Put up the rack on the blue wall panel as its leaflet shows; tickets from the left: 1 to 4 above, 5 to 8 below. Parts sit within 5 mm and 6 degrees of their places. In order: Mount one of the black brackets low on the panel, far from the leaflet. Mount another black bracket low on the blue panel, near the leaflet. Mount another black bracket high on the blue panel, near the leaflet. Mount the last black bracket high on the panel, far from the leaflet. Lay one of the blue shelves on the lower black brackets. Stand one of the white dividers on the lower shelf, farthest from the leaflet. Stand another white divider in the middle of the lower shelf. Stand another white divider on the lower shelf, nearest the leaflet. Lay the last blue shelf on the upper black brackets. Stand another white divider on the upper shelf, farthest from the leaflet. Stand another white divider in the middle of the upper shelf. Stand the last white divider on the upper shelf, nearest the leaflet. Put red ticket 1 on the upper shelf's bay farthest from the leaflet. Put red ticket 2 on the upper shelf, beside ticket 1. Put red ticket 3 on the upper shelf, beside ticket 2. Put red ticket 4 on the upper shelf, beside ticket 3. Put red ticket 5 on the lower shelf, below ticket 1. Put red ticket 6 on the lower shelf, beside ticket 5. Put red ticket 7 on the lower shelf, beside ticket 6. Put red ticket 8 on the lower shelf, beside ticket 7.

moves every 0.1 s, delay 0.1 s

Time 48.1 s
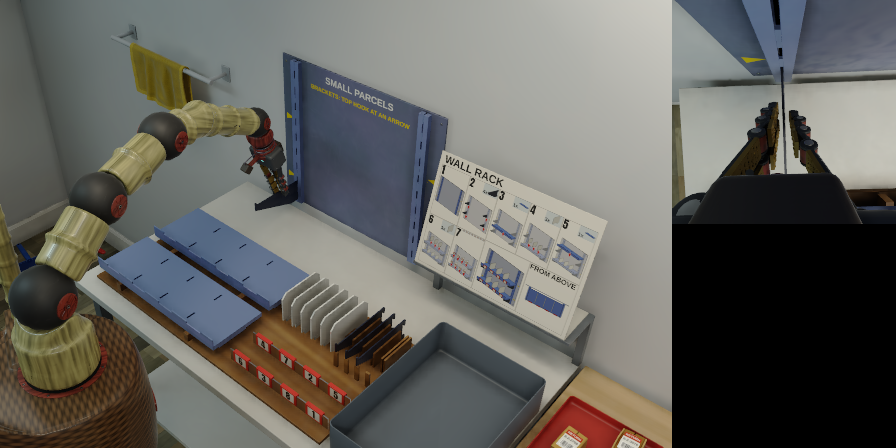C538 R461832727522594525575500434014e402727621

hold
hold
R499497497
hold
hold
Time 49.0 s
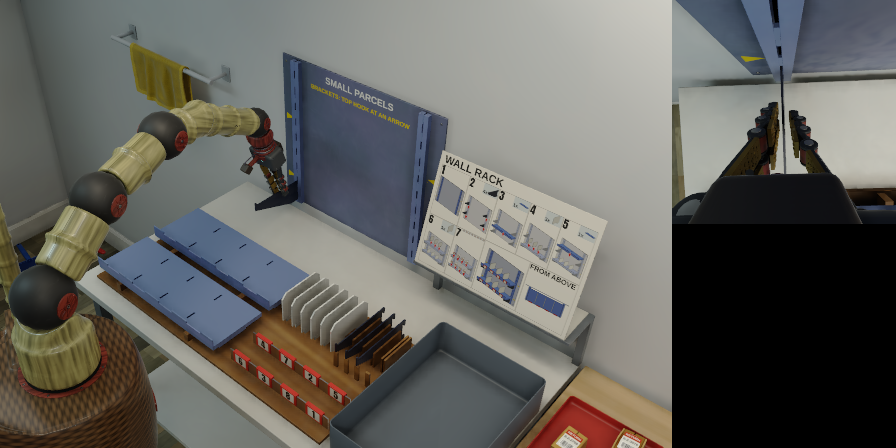C538 R461831726522594525575500434014e402726620

R502468473
R512479463
R520491455
R525500450
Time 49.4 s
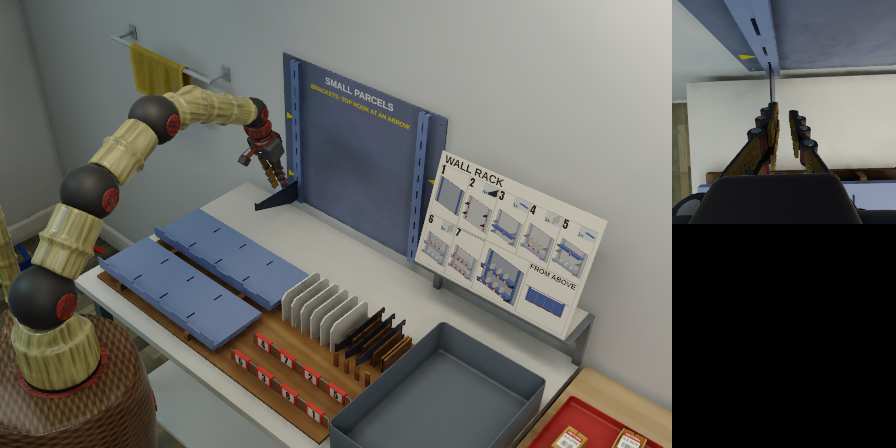C538 R462819717522594526575500434014e401711613

R525499451500500500500
R524498451
R523498450
R524498450
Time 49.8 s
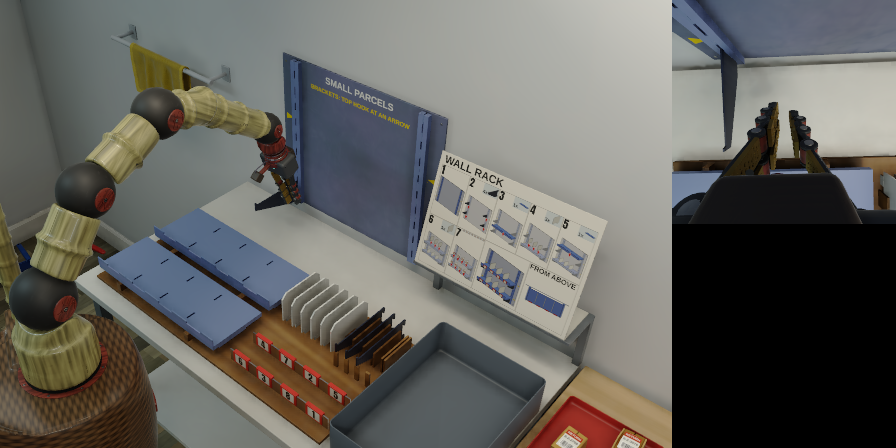C538 R473820696522594526576500434014e406702602

R524499450
R524498451
R524499451
R524498451
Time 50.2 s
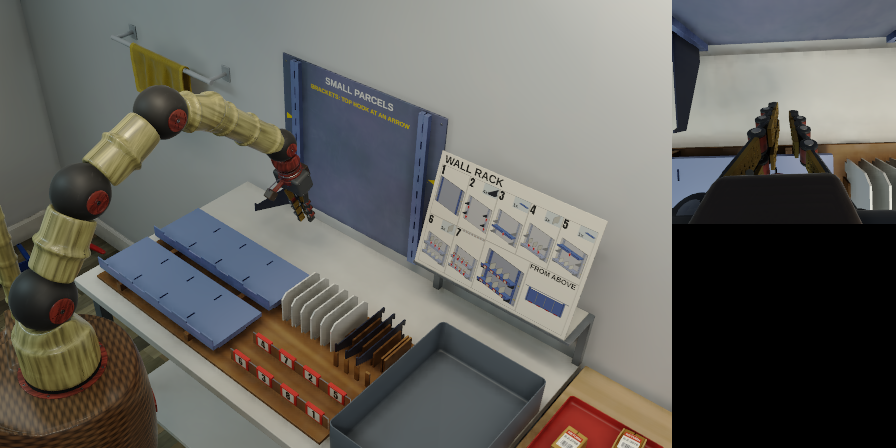C538 R483820676522594526576500435014e411696591

R524498451
R524498451
R524499451
R524499451500501499500
